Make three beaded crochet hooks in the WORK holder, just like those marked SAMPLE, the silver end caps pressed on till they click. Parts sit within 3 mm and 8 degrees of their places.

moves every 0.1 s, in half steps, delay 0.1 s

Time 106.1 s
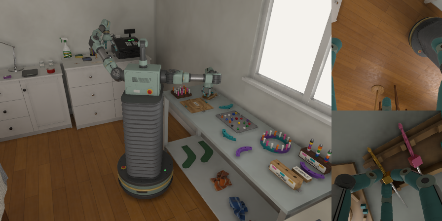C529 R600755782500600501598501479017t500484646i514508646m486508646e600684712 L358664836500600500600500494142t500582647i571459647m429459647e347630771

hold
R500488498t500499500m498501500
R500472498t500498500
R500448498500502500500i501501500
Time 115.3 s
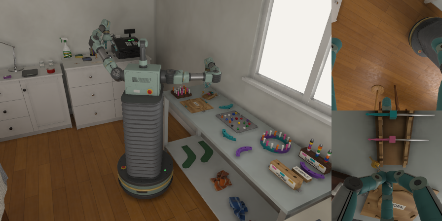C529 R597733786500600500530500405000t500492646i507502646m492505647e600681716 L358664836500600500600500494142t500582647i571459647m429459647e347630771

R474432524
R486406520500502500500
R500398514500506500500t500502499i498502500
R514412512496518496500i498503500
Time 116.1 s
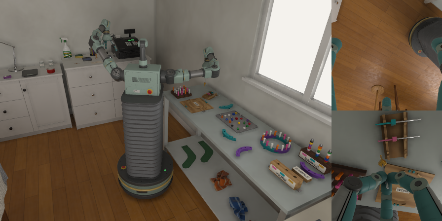C529 R596711793502600497515496401001t500492646i505506646m492504647e598674728 L358664836500600500600500494142t500582647i571459647m429459647e347630771

R538476518490542490500e484458540
R538476516492540490500e484460540
R534478514492538490500e482462538
R528482510494530492500e484468532
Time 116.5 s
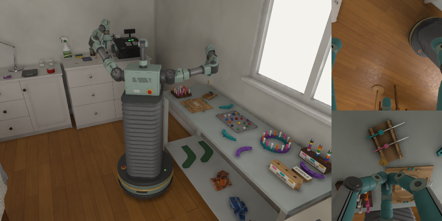C529 R603708796506599489489490401000t500493646i504505646m491505647e596667734 L358664836500600500600500494142t500582647i571459647m429459647e347630771

R520486506496520494500
R510490502498510496500
hold
hold
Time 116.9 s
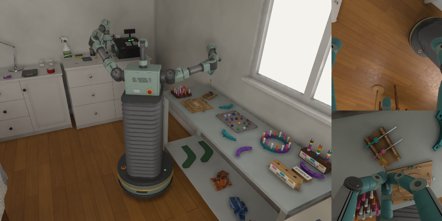C529 R608705798508599485474488404000t500493646i505505646m491505647e594663738 L358664836500600500600500494142t500582647i571459647m429459647e347630771

hold
B499500499
B494496493
B483488483
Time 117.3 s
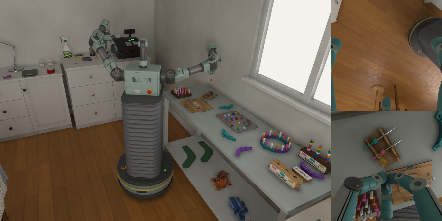C529 R608705798508599485473488404000t500493646i505505646m491505647e594663738 L358664836500600500600500494142t500582647i571459647m429459647e347630771

B471480470
B461474460
B453470452
B449468448
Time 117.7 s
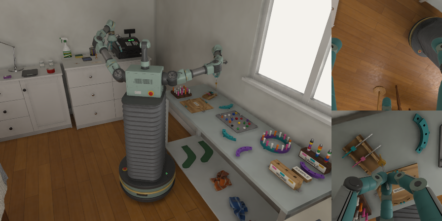C529 R621705774507598484466487407000t500493646i505505646m491505647e603663714 L374665833501600499599499486142t500582647i571459647m429459647e358629767

B449468448
B452469451
B458473457
B467479466
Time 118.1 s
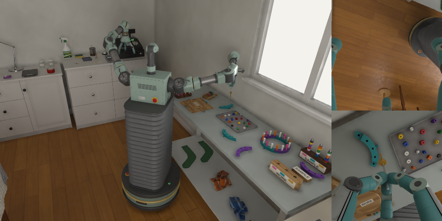C529 R642705724504599484452488413000t500493646i505505646m491505647e614663669 L408663819500600500596500471142t500582647i571459647m429459647e381630759

B479486477
B490493489
B495494492
B490486484
